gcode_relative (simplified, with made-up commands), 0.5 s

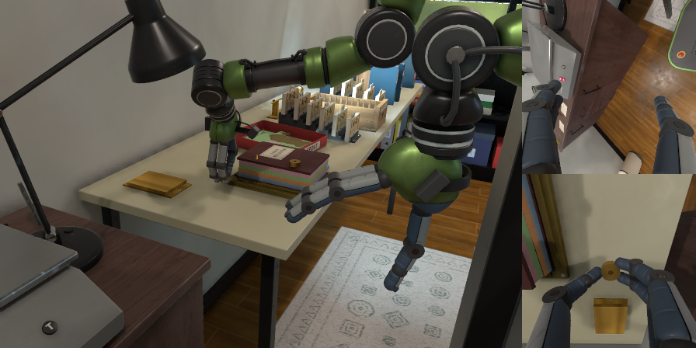R 453 -293 872, 0 0 -100, 27 96 0, 17, tips 0 -17 144, 12 17 146, -12 18 146. L 233 219 1014, 59 -1 -81, -81 0 -59, 126, tips 0 75 145, 12 -74 147, -12 -74 147. Base. Camera 306 674 1286, 6 -92 -39, -100 -8 3

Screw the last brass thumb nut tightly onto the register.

T1 G91 G1 X-22.8 Y-39.1 Z35.4 A-0.1 B-0.1 C19.3 S2.6
T2 G91 G1 X-0.3 Y0.0 Z0.1
